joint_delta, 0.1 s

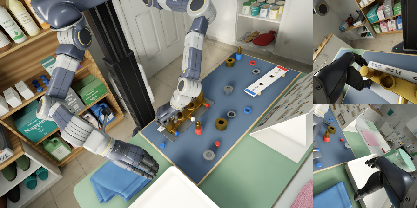R joints 66 59 -67 80 74 -72 -32, 542 -337 190, 0 0 -100, 82 57 0, 96, tips 15 -12 123, 21 106 124, 4 106 125, -13 107 122, -28 104 102. L joints -7 83 -124 53 -31 56 81, 416 -106 79, 0 1 -100, 67 74 1, 43, tips 15 -18 124, 24 -76 125, 6 -76 126, -10 -42 59, -22 -40 55. Torso joints 706. Base. Camera 893 -388 780, -62 33 -71, 64 73 -22

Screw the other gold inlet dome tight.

R501499500498501500497500 L552554431664539234716499t500500500i500500500m500500500r500501504l501502503 T501 B500500500
